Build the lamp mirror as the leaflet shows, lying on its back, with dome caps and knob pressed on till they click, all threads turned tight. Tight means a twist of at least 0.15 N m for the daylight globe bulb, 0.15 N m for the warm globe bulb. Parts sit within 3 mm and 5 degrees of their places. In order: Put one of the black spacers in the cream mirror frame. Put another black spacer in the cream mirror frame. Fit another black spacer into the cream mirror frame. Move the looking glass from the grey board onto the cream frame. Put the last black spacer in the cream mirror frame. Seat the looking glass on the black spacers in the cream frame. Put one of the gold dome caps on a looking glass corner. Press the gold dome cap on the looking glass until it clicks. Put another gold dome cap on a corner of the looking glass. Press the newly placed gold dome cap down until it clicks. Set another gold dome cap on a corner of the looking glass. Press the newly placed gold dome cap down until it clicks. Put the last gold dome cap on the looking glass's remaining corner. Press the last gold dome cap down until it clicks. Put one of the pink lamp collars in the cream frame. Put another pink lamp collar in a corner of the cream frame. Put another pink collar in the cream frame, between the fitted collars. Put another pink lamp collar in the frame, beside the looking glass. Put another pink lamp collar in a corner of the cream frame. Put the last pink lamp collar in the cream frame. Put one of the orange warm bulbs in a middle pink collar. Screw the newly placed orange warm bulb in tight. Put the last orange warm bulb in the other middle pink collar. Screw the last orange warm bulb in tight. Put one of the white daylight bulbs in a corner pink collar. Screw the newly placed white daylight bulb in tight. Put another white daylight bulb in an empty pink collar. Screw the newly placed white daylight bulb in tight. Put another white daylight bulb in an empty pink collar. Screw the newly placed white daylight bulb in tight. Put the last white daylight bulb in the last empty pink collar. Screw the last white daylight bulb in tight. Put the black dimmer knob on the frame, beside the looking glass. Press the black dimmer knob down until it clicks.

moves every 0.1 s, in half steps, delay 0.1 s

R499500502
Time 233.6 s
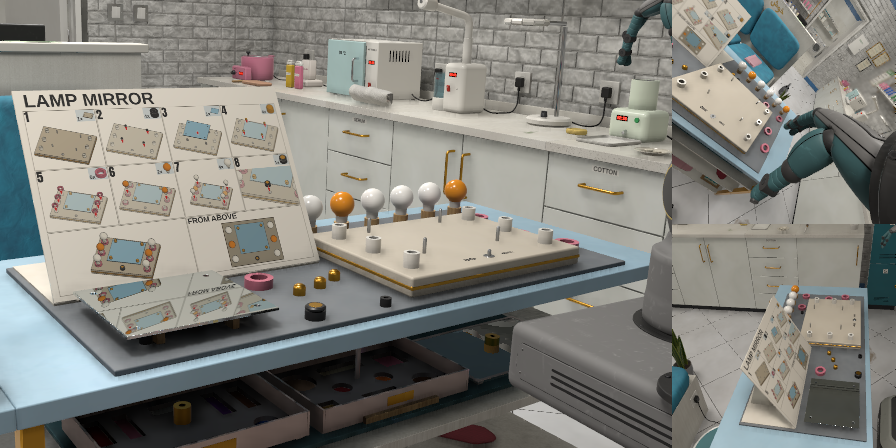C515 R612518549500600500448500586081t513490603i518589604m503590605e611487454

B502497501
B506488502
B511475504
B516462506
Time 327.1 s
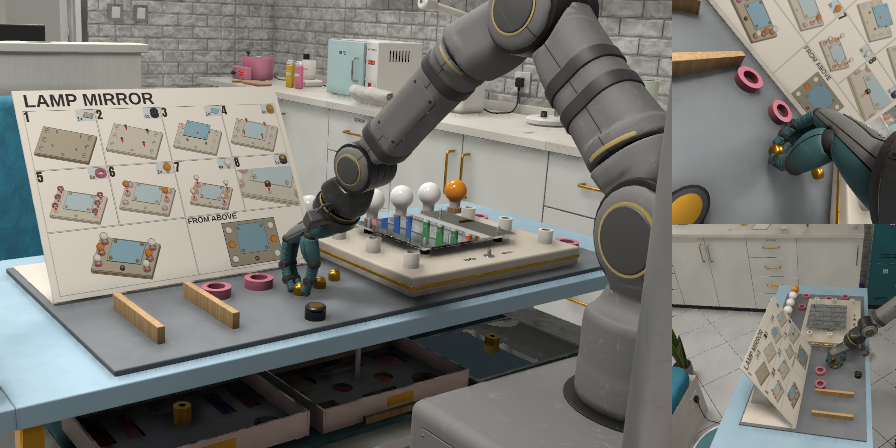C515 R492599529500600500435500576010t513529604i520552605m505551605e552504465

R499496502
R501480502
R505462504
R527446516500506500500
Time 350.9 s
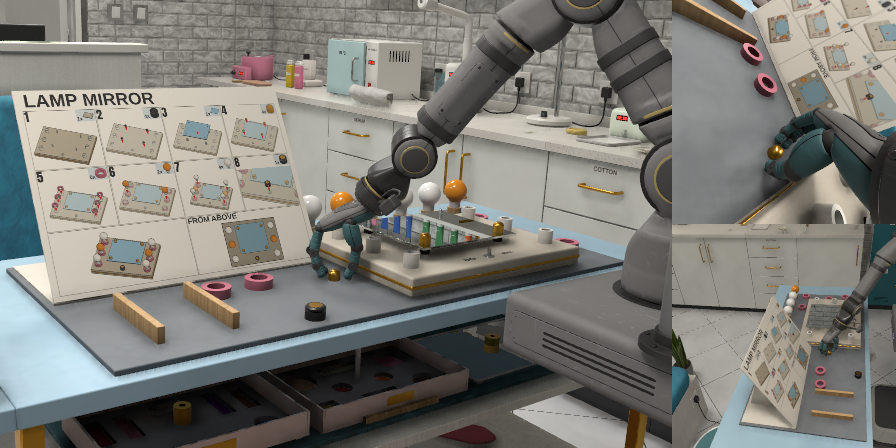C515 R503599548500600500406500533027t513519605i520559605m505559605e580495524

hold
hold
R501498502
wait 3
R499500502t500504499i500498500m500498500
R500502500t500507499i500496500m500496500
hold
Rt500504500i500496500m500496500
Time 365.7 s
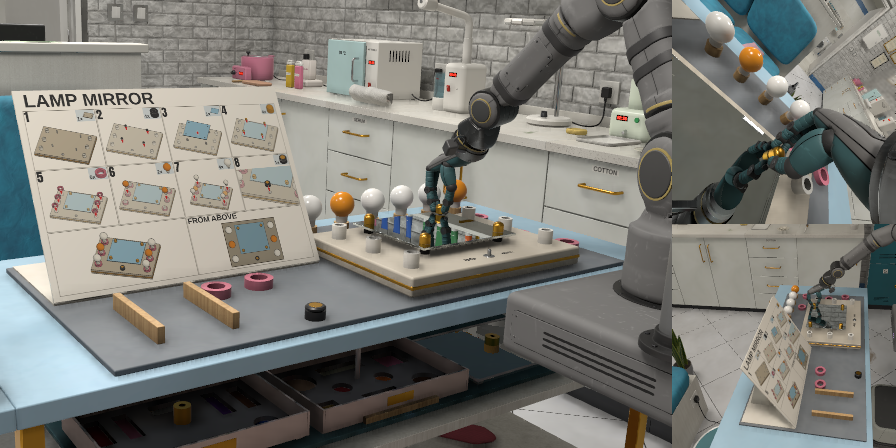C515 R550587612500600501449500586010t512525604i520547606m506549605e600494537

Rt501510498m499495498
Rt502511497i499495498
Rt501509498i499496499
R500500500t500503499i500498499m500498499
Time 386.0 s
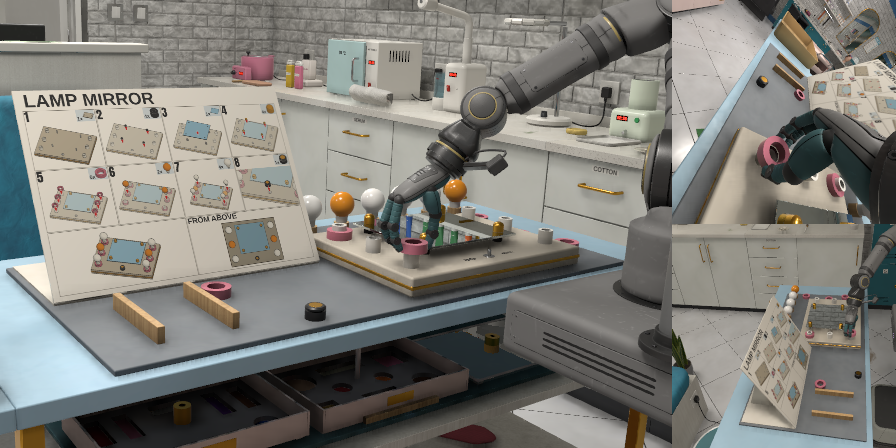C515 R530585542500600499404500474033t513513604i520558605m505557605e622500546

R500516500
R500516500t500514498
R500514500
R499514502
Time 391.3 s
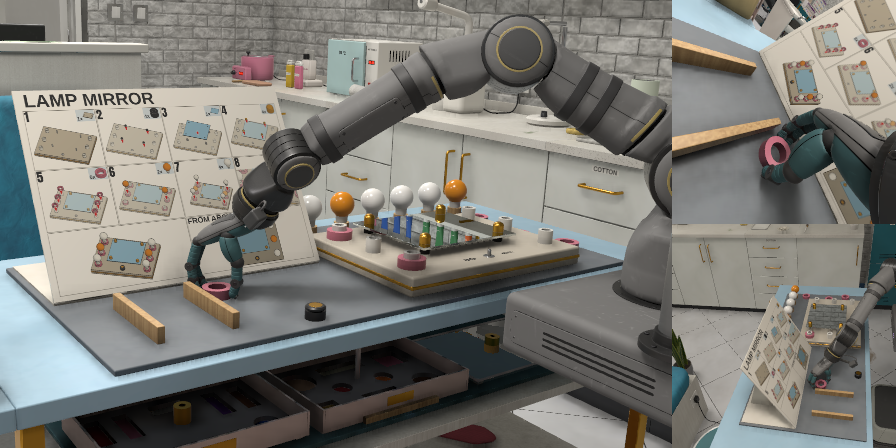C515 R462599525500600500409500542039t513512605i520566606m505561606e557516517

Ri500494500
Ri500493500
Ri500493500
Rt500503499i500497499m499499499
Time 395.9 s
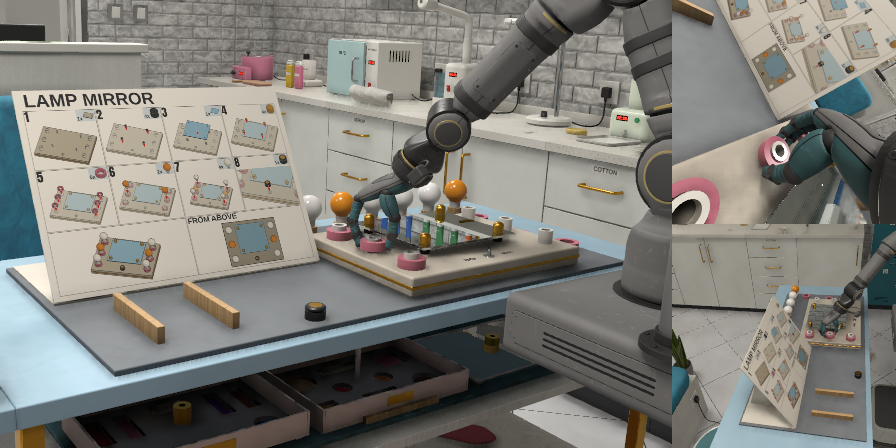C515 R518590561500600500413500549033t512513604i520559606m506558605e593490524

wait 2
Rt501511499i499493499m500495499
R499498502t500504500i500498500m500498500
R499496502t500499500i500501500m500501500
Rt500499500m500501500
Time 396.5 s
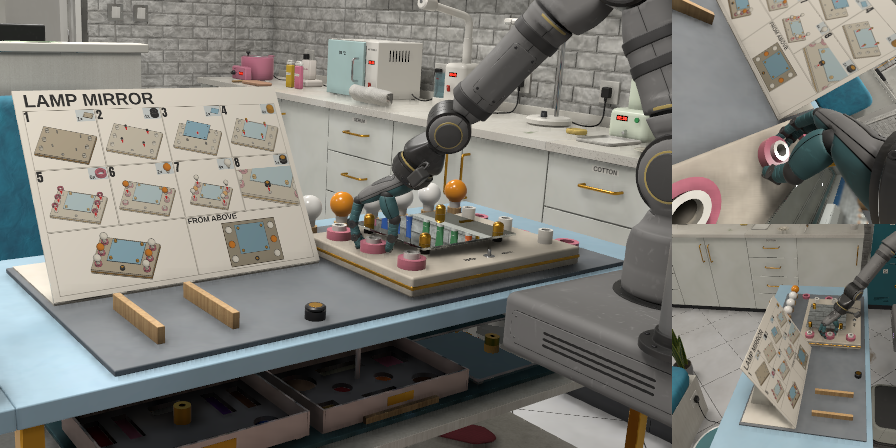C515 R518591561500600500413500549034t512512605i520559606m506559605e593490524

R502494501t500498500i500502500m500502500
R500490500t500498500i500502500m500503500
R502476501t500495500i500507500m500507500
R503460505t500491500i500513499m500513500
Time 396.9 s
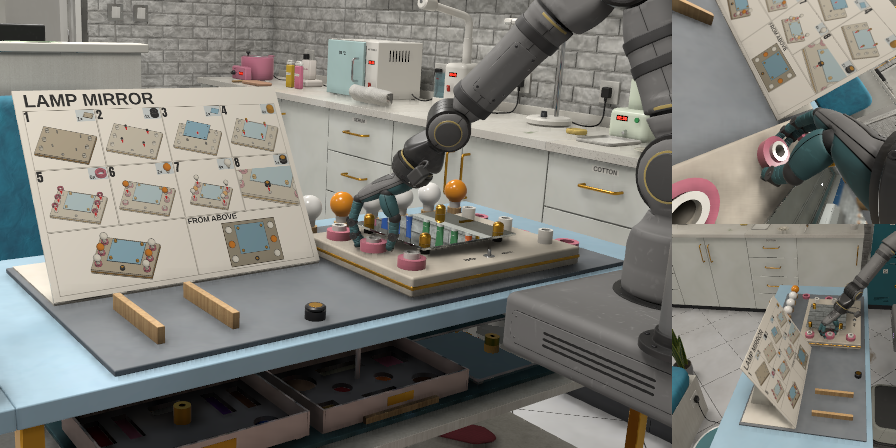C515 R518590561500600500413500550038t512510605i520561606m506561605e593490524

R511442518500506500500t500490500i500514499m500514500
R523430536500516500500t501494500
R544436569500530500500t501499500
R563450598500542500500
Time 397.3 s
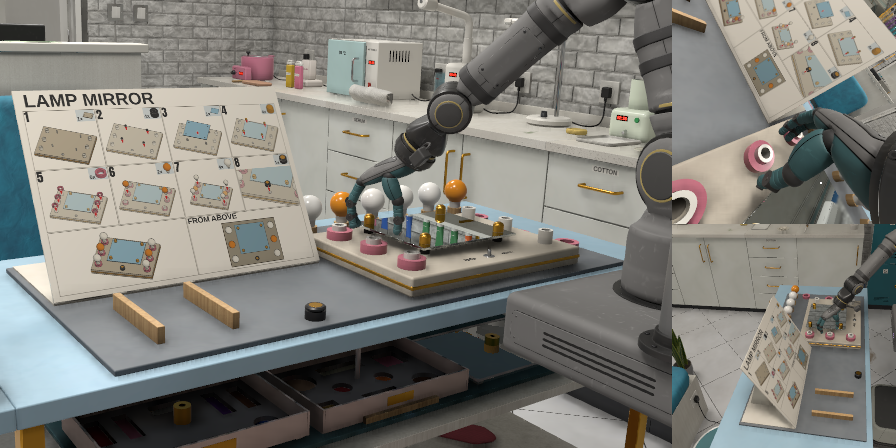C515 R519583563500600500415500552062t512501605i521575605m506575605e598488523

R578470623500552500500t500501500
R586486634500556500500
R589494637500558500500
R588498639500558500500
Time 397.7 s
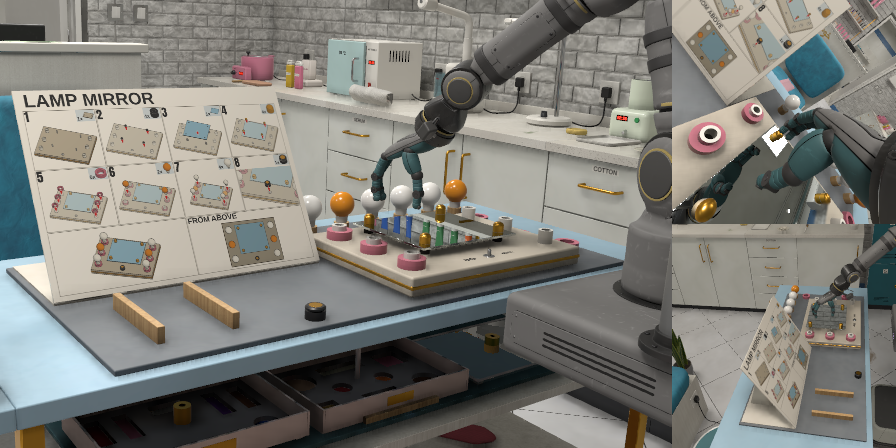C515 R529576579500600500430500572062t513502605i521576605m506576605e602487522

R590498639501560498500e496514541
R590500639501560498500
R590500639502560499500
R590500639502560501500
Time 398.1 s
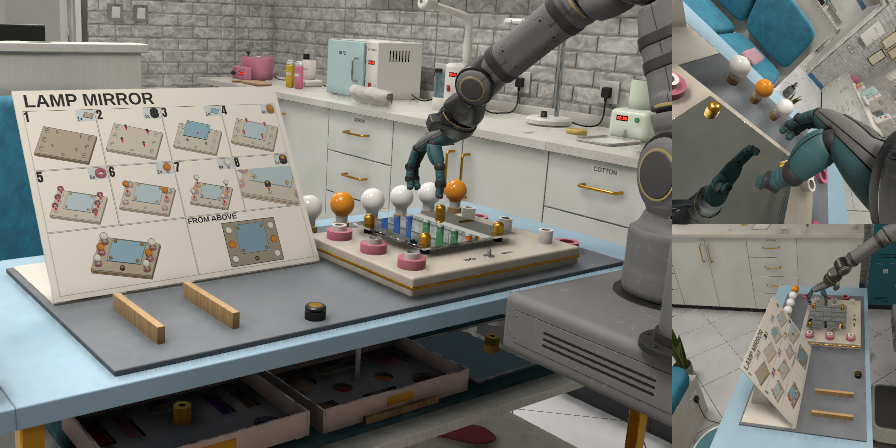C515 R543576601500600499456501590062t513502605i520576605m506576605e601489528

R590500639502560501500
R590500639502560499500
R588504639502560499500
R586514634502558499500
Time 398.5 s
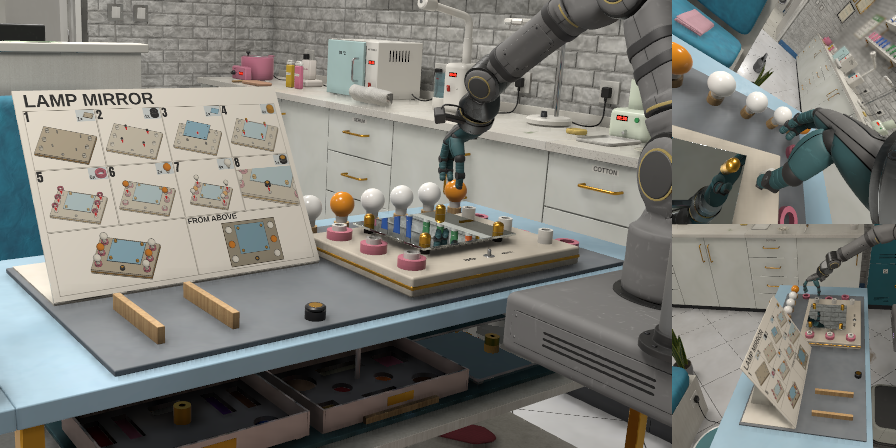C515 R558576623499600499488501599062t513502605i521576605m506576605e599494537

R579536621500552500500
R567556603500544500500
R546568572502530501500
R525564543502518499500
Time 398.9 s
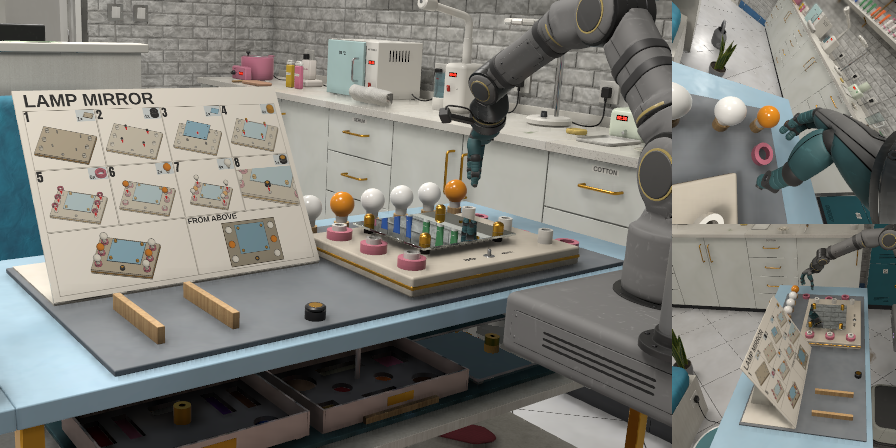C515 R571580643499600499518501598062t513502605i521576605m506576605e596504549

R509546517
hold
hold
hold
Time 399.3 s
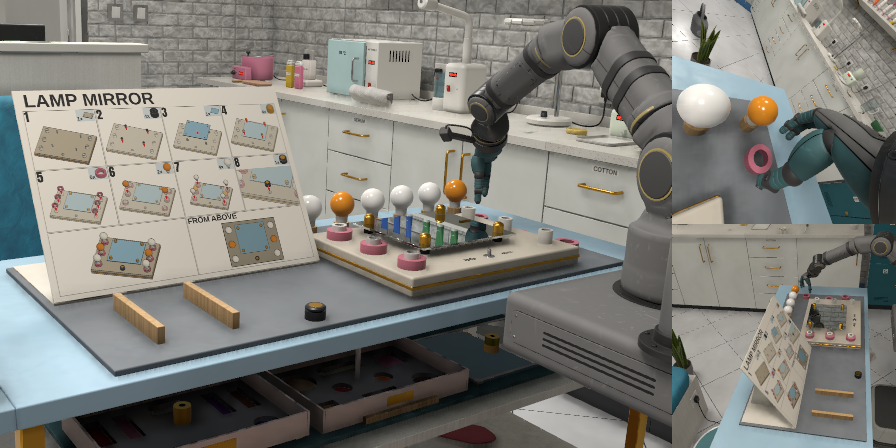C515 R574588648500600500525500597062t513502605i521576605m506576605e594510554

hold
hold
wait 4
R498522499t500504500i499494500m500495500
R498544499
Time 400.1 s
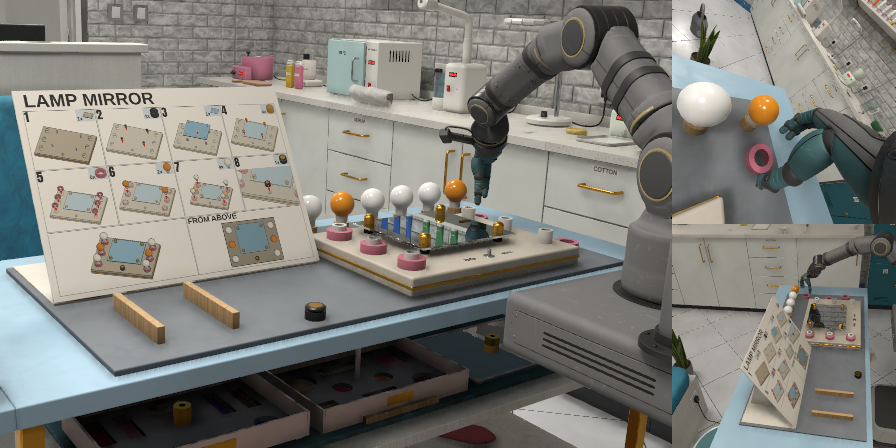C515 R574589648500600500525500597062t513502605i520576605m506576605e594511554

R498562499t500504500m500495500
R500560500t500504500i500495500m500495500
R502542501t500504500i500495500m500495500
Rt500504500i500495500m500495500
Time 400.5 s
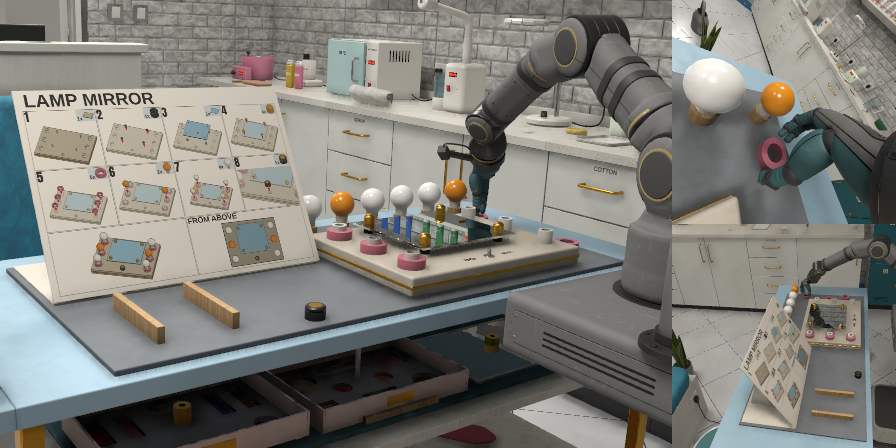C515 R573597648500600500525500597051t513506605i520569605m506570605e592514556

Rt500504500i500495500m500495500
R500500500t500504500i500495500m500495500
Rt500504500i500495500m500495500
Rt500504500i500495500m500495500
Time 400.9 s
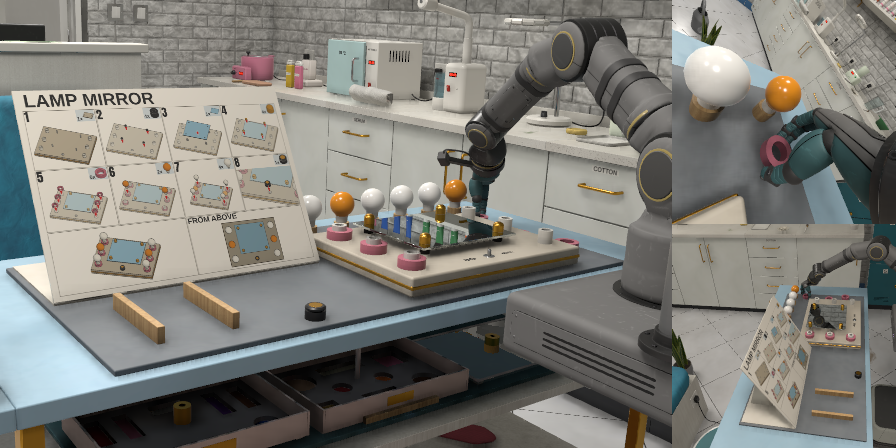C515 R573599648500600500525500597040t513511605i520563605m506564605e591515556

Rt500504500i500495500m500495500
Rt500503500i500499500m500498500
Rt500511498i500497499m500496498
Rt501519496i499493498m499493497
Rt501520496i499491498m499492497
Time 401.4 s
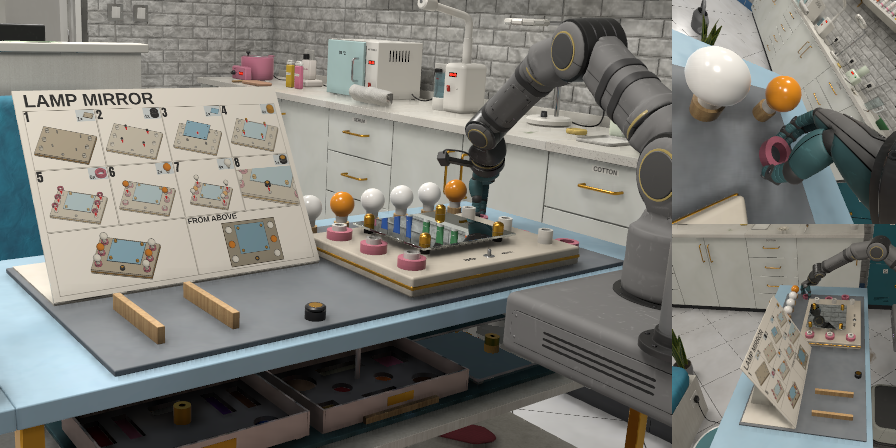C515 R573599648500600500525500597035t513513605i520561605m506561605e591515556

Rt501517497m500491497
R500488500t501513498i499492499m500492498
R500466500e516484496
R499434496500498500500e523468486
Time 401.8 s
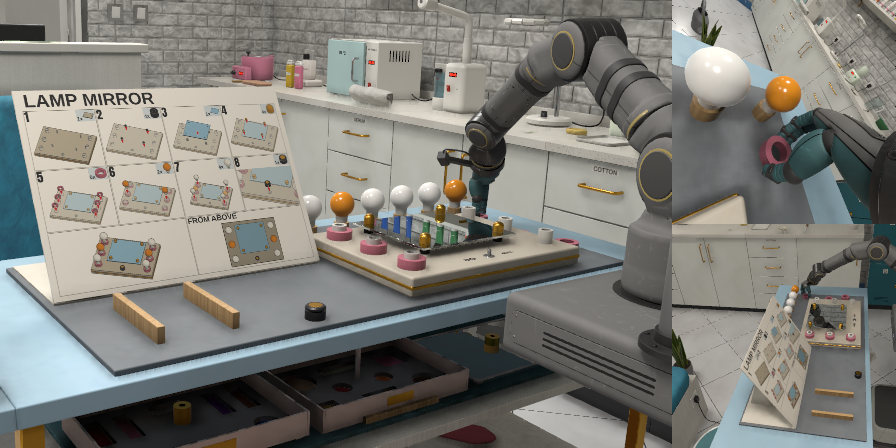C515 R573599648500600500525500597034t513514604i520561605m505560605e591515556

R497398489500492500500m500493498
R491380468500480500500
R483380443500464500500
R473406415500448500500t501516497i499491498m500492498
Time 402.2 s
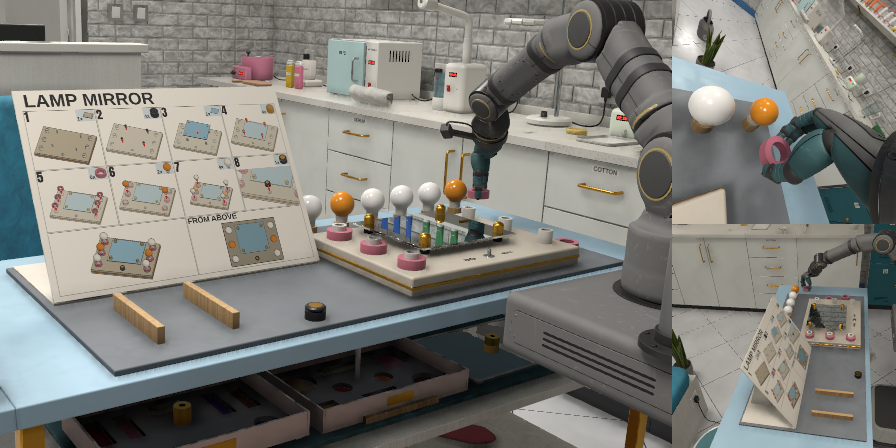C515 R573584645500600500520500598034t513514604i520560606m505560605e595508553

R465442392498432499500t501518497
R462484382498428499500t501520496i499490497m500491497
R462522389498430499500
R470546412498444499500
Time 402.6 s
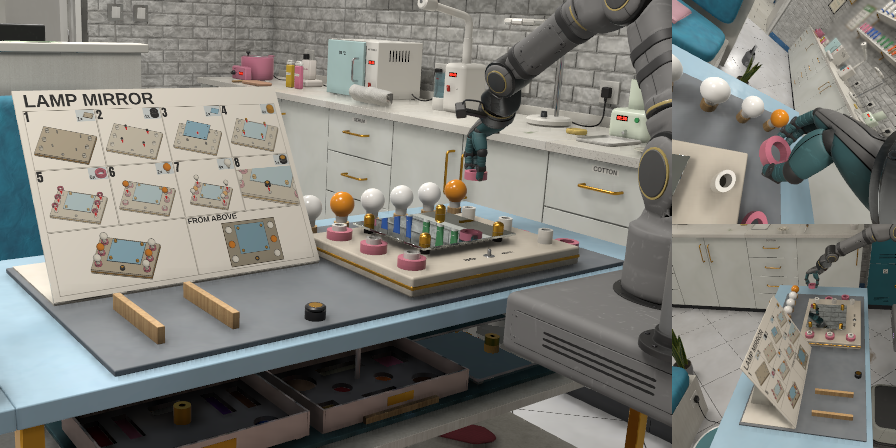C515 R567575629500600500485500599034t513514604i520560605m505560605e603495541

R481558444498464501500i499490498m500491497
R491552472
Rt500514498i499493499m500494498
R499516498
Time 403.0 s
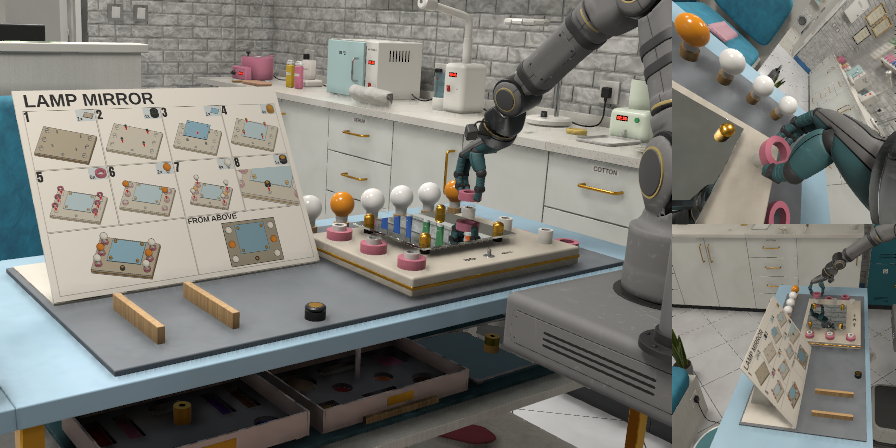C515 R564583620500600500466500594034t513514604i520560605m505560605e607493538

hold
hold
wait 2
R501504502502498499500
R501506504
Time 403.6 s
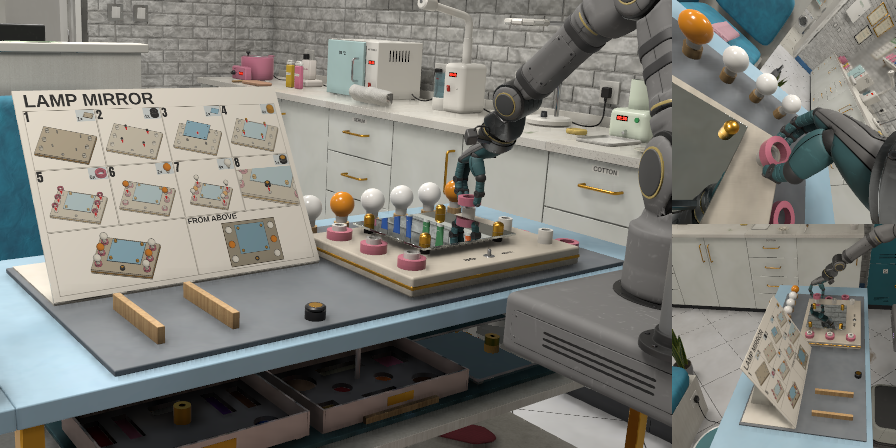C515 R564584620500600499466500594034t512514605i520560605m505560605e606494539

R501510504
R501512504
R501514502
R501516502
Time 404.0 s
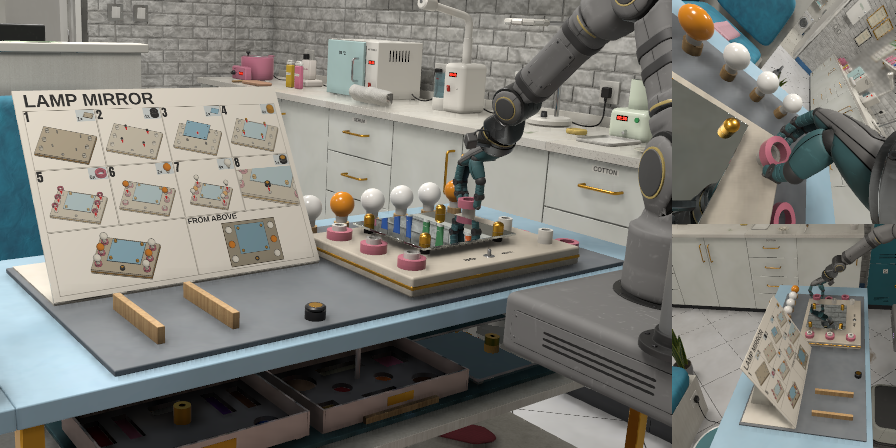C515 R564586620500600500465500594034t512514605i520560605m505560605e606494539

R500516500
R500516500t502514497
R502516501
R500514500
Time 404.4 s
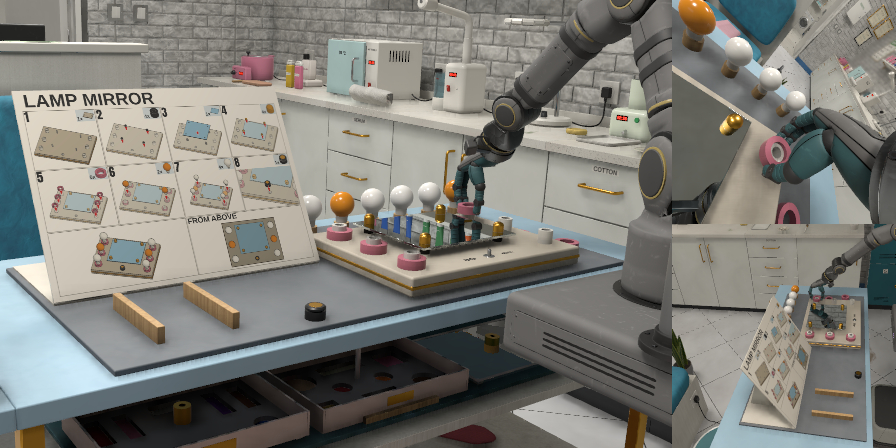C515 R564588621500600500465500594034t513514604i520560605m505560605e605495540

R500514500
R500514500
hold
hold
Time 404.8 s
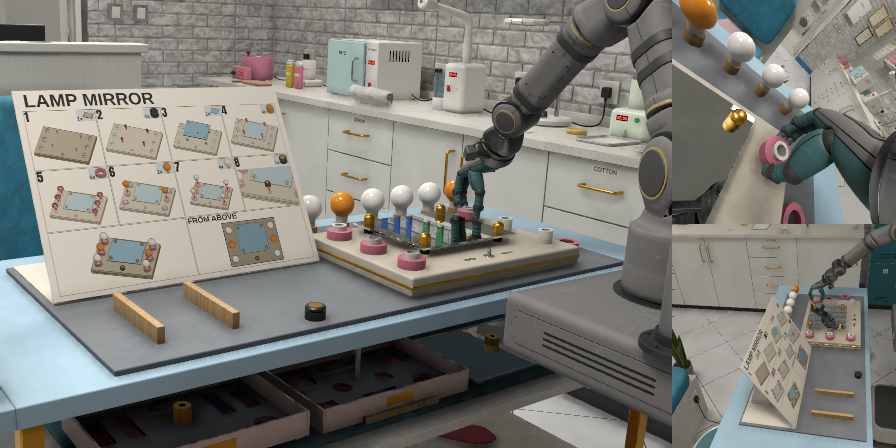C515 R564591620500600500465500594034t513514604i520560605m505560605e604496541

hold
hold
Rt500511499i499494499m500495499
R501498502t500504500i500498500m500498500
Rt500499500i500501500m500501500
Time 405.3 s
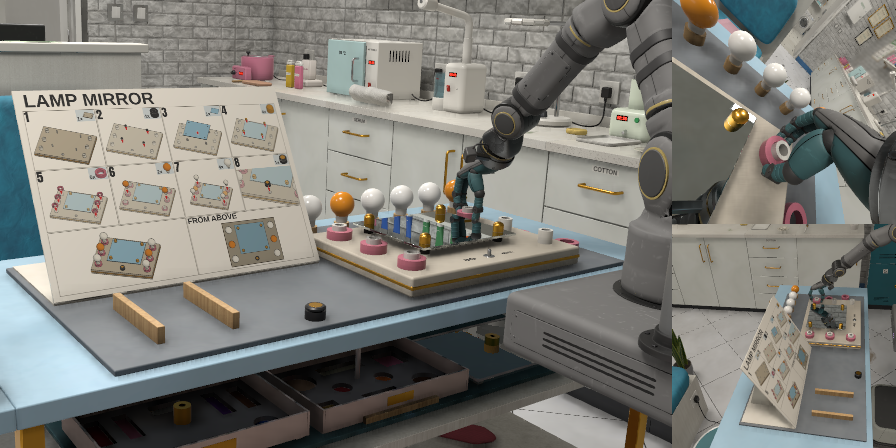C515 R564591620500600500465500594035t513513604i520560605m505560605e603496541

R501496502t500499500i500501500m500501500
R500494500t500498500i500502500m500502500
R500490500t500498500i500503500m500502500
R500480500t500495500i500507500m500507500
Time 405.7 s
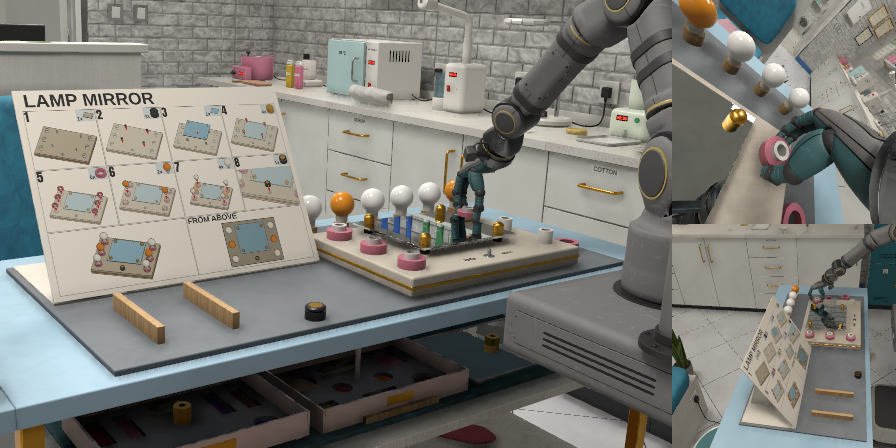C515 R564590621500600501465500594039t513511605i520562606m505562606e604496541

R502468501t500491500i500512500m500512500
R511456499500502500500t500491500i500512500m500513500
R525454499500506500500t500495500
R556468496500512500500
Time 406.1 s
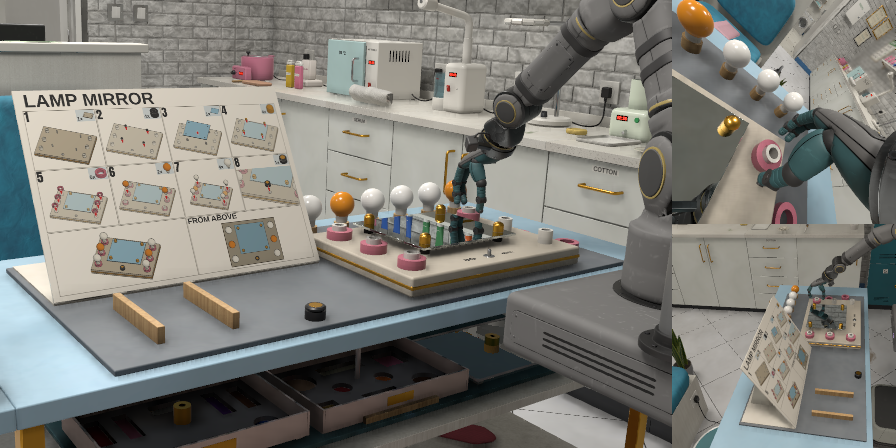C515 R565586621500600501465499594059t513503605i520575606m506575606e605495540

R583488495500518500500
R602512493500522500500
R607526492498522499500
R587534494498518499500
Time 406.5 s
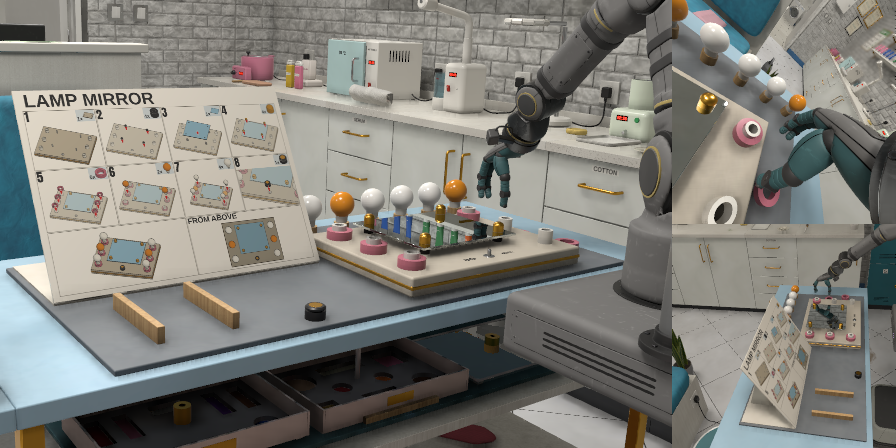C515 R577584620500600501474499597062t513502605i520577606m506577606e609492535

R564532496500514500500
R536524498500508500500
hold
hold
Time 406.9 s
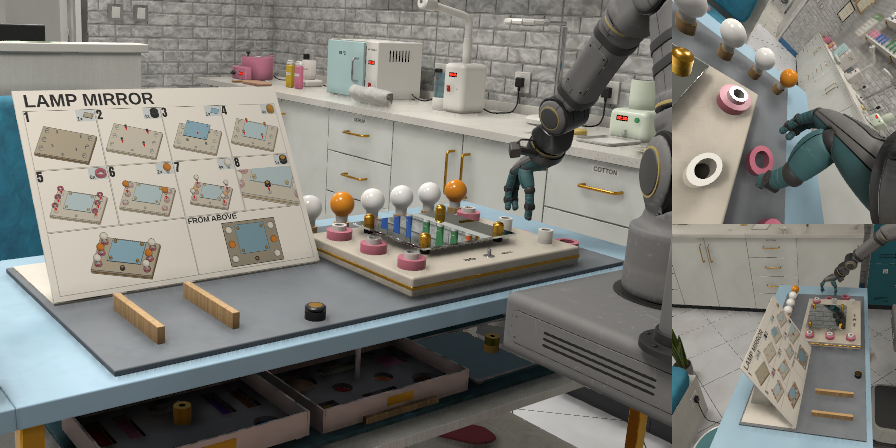C515 R587589619500600501481499598062t513502605i520577606m506577606e610492535

hold
hold
R498522501t500503500i500499500m500497500
R498544501t500504500i500497500m500496500
R498560501
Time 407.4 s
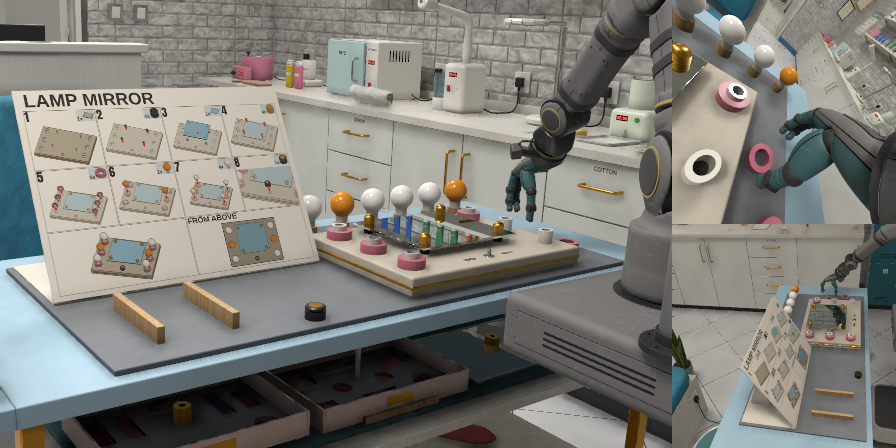C515 R588589619500600500482500598062t513502605i520576606m506577606e610492536

R499556502i499500500m500499500
R499538502t500509500i500497500m500496499
Rt499501500i500501500m500499500
Rt500507500i500497500m500496500
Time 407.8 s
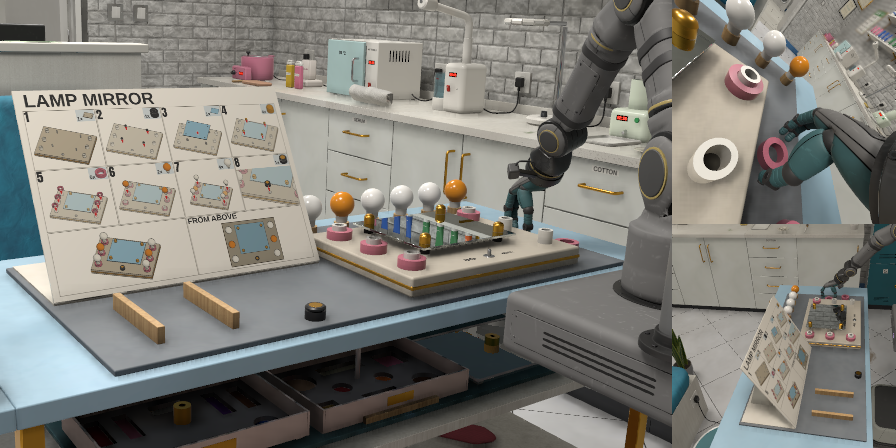C515 R587598619500600500482500598054t513507605i520574606m505573605e606495540

Rt500496500i500499500m500501500
R502500501
hold
hold
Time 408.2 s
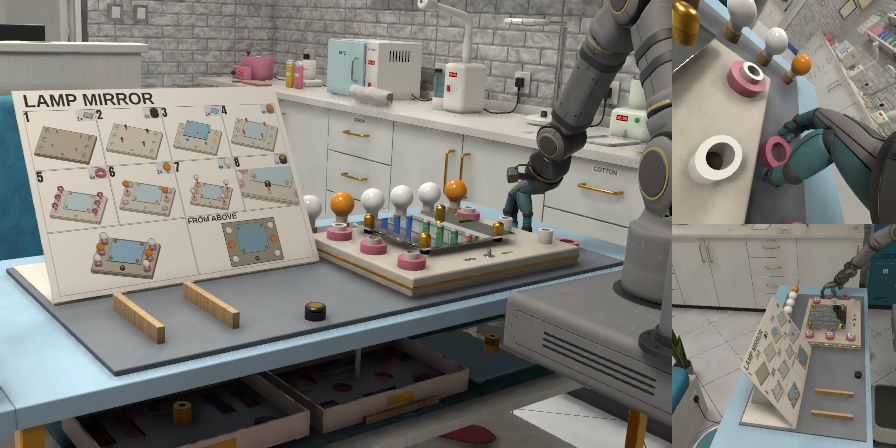C515 R587599619500600500482500598052t513508605i520572606m505572605e605495541

R500502500t500502500i500499500m500497500
Rt500504500i500497500m500495500
Rm500495500
Rt500504500i500496500m500495500
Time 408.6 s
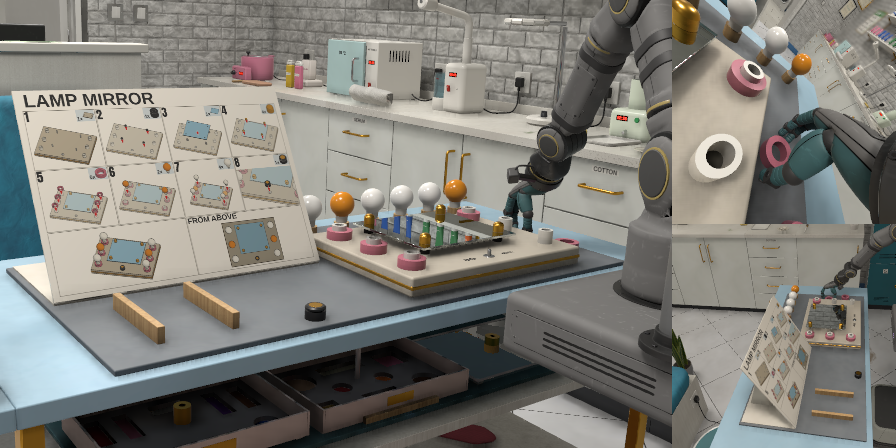C515 R587599619500600500482500598049t513509605i520571606m505569605e605495541

Rt500504500i500496500m500495500
Rt500504500i500496500m500495500
Rt500504500i500495500m500495500
Rt499504500i500495500m500495500
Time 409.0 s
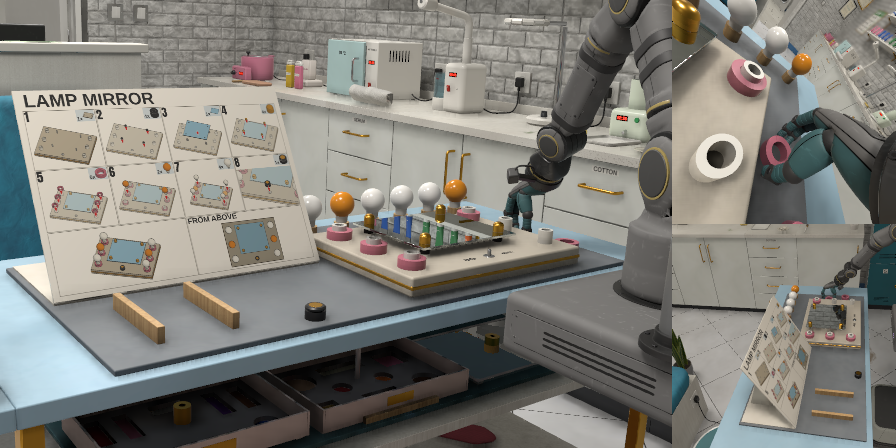C515 R587599619500600500482500598040t513513605i520566606m505563605e605495541

Rt499504500i500494500m500499500
Rt500499500i500494500m500501500
Rt500505499i500498499m500497499
Rt501513497i499495498m500493498
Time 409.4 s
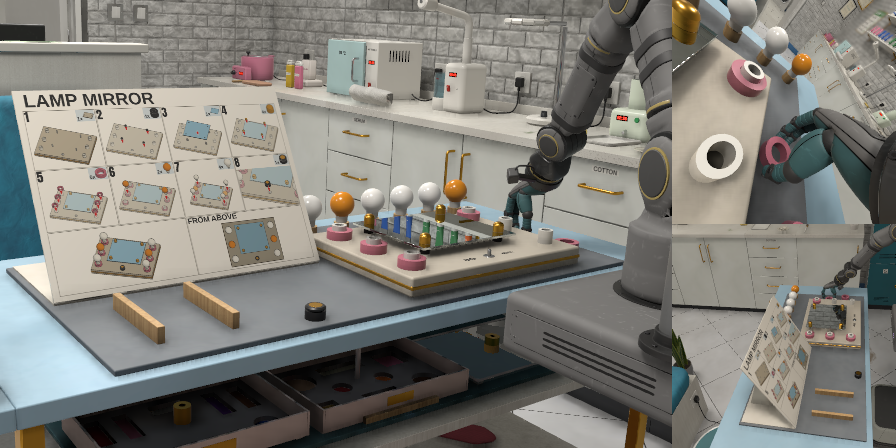C515 R587599619500600500482500598037t513513605i520562606m505562605e605495541

R500490500t501513498i499496499
R500470500t501513498i499495499
R501438496500498500500t501513498i499494499m500493498
R501404490500492500500
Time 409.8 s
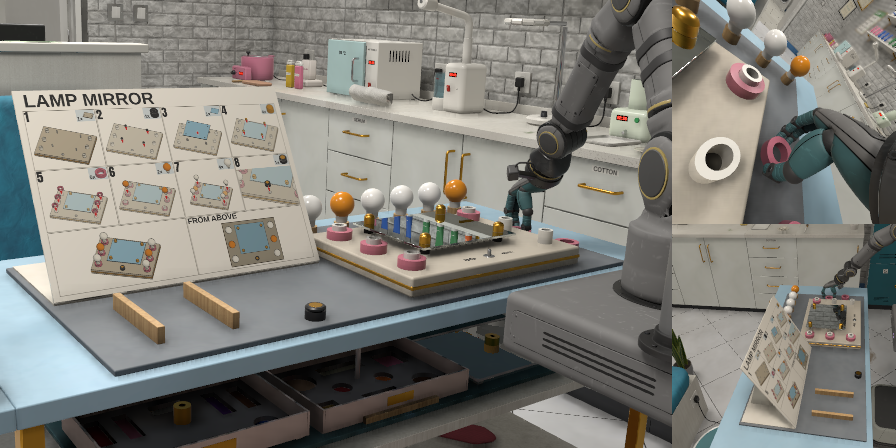C515 R587597619500600500482500598034t513515604i520562605m505561605e605495540

R503390476500482500500t501514498
R504394457498468499500t501515497i500493499m499492498
R505410441498454499500t501518496i499492498m499491497e566472419
R505434426498442499500t501519496i499491498m500490497e552480422
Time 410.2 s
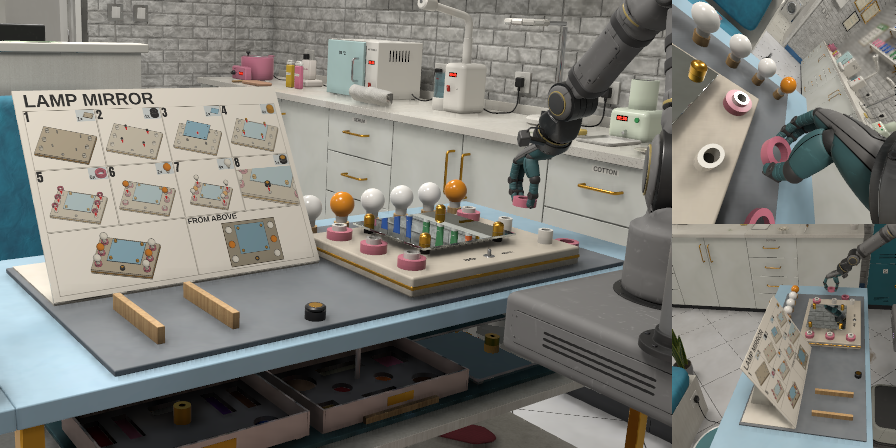C515 R588581615500600500472500596033t513515604i520561605m505561605e616490531

R506458416500432500500m500490497e542484429
R506480408499426502500e545492438
R507494400499416502500e567504449
R506510395499412502500e587516461
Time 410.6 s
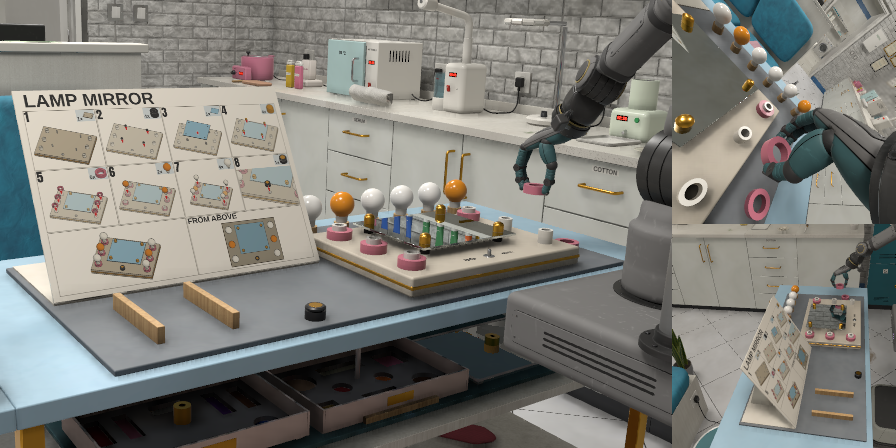C515 R589574601501600500440501580033t513516604i520561605m505561605e623486519

R505526397499418502500
R505542414499432502500
R502552442499456502500
R501550469
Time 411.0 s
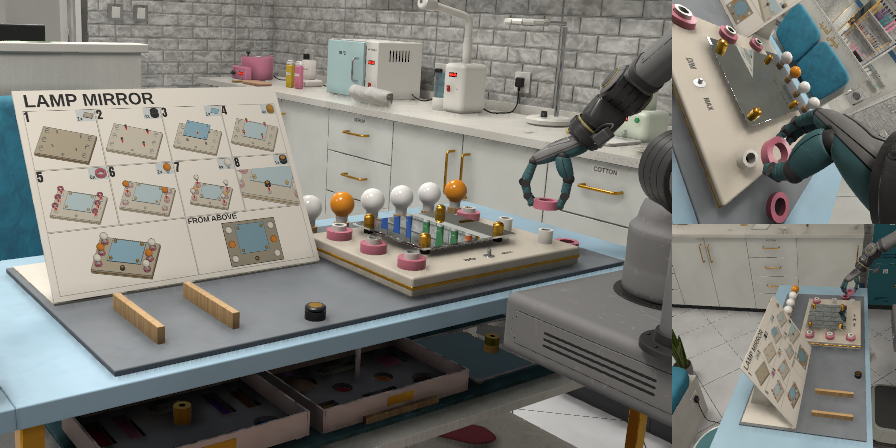C515 R590579586501600501412500548033t513516604i520561605m505561605e636489514

R500534487498490499500
R499518496
hold
R499502502500500500500
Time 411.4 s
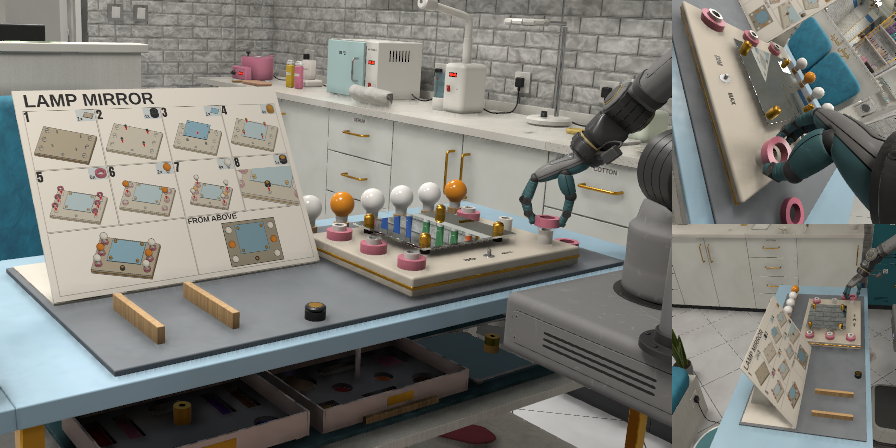C515 R590584583500600500409500542033t513516604i520561605m505561605e641492517

R499500502
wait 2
R500500500
R500502500
R500506500499500502500
R500510500
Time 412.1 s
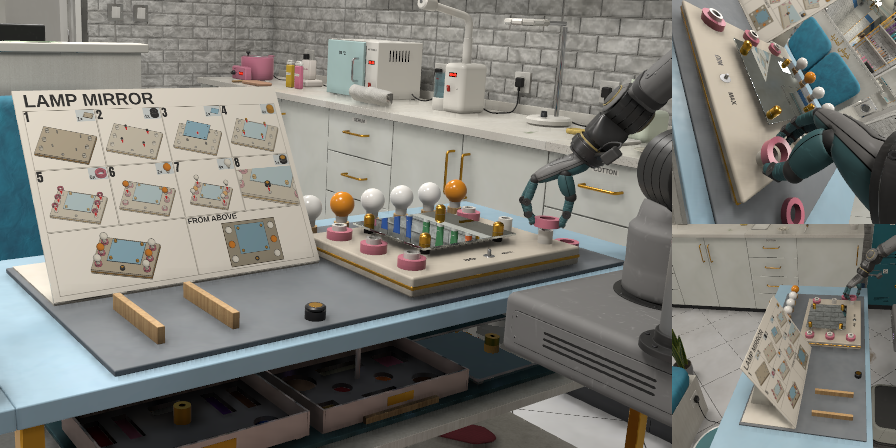C515 R590584583500600500409500542033t513516604i520561605m505561605e641492517

R500514500
R498516499
R498516501
R499516502
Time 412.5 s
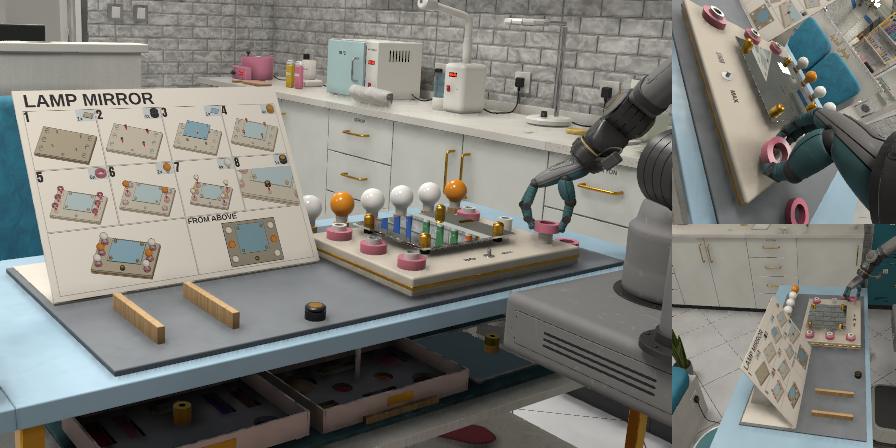C515 R590587583499600500409499542033t513516604i520561605m505561605e642493518

R499516502
R500516500
R500514500
R499514502
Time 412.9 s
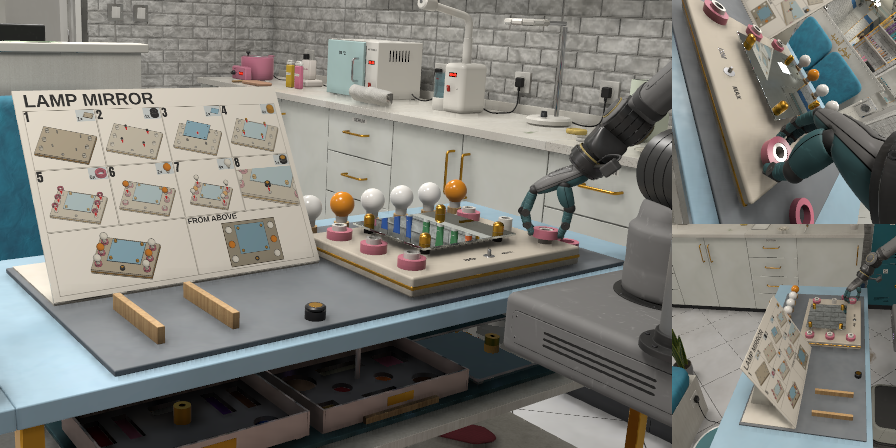C515 R590589583499600500409499542033t513516604i520561605m505561605e643494520

R499510502
hold
hold
hold
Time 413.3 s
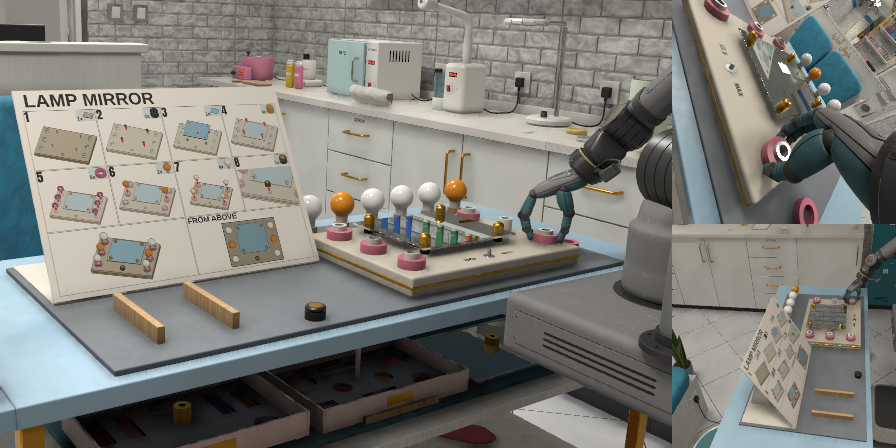C515 R590591583499600500409499542033t513516604i520561605m505561605e644495521

Rt500516497i499493499m500492498
R499498502t500507499i500497500m500496499
Rt500499500i500501500m500501500
R499496502t500499500m500501500
R500496500t500499500i500502500m500502500
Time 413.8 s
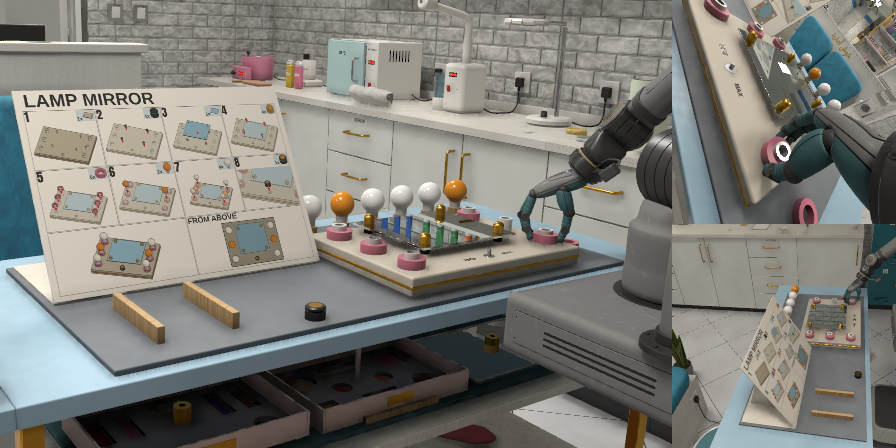C515 R590591583499600500409499542036t513514605i520562605m505562605e644495521

R500492500t500498500i500502500m500502500
R500478500t500496500i500505500m500505500
R501464502500502500500t500491500i500510500m500510500
R505454510500512500500t500490500i500512500m500512500
